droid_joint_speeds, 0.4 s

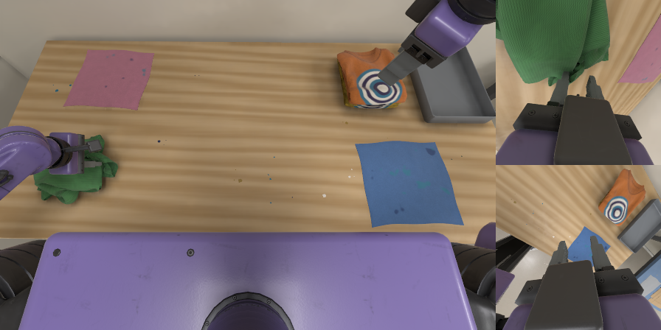R joints 103 67 115 127 -23 -139 66, 392 -237 372, 26 0 -97, 73 -65 20, 45. L joints 109 114 50 131 -101 -69 134, 375 424 59, 38 0 -93, 93 -1 38, 36. Torso joints 742. Base. Head 0 68. Camera 107 0 652, 37 0 -93, 0 -100 0

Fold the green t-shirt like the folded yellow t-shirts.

[0.00, 0.00, 0.00, 0.00, 0.00, 0.00, 0.00, 0.52, -0.02, 0.04, 0.00, 0.02, -0.02, 0.01, -0.02, 0.77, 0.000, 0.000, 0.000, 0.000, 0.00, 0.00]
